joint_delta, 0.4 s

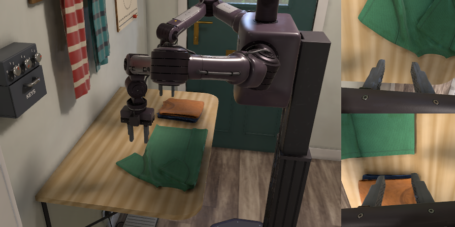R joints 107 49 -116 113 -74 5 62, 435 -213 181, 0 -1 -100, 100 0 0, 44. L joints 108 41 -118 107 -71 8 62, 460 186 181, 0 0 -100, -100 4 0, 44. Torso joints 809. Base. Camera 146 1223 861, 16 -87 -47, -98 -18 0

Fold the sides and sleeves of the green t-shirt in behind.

R464448465433558484485496 L444378483359553510410495 T498 B500500500
